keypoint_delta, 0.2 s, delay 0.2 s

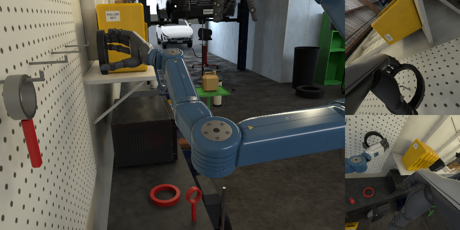R 246 17 1129, 0 100 0, -81 0 59, 136, tips 21 -15 175, 30 148 177, 6 149 178, -18 150 173, -40 147 146. L -267 138 1058, -99 0 -16, 15 35 -93, 136, tips 22 22 171, 30 -159 171, 6 -162 170, -17 -156 170, -40 -153 142. Camera 851, -1 35 94, 100 3 0

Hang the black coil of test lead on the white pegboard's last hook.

R501500499500499501500499501 L467501498499498506502501498t497472505i499523506m500511502r501507502l500500500
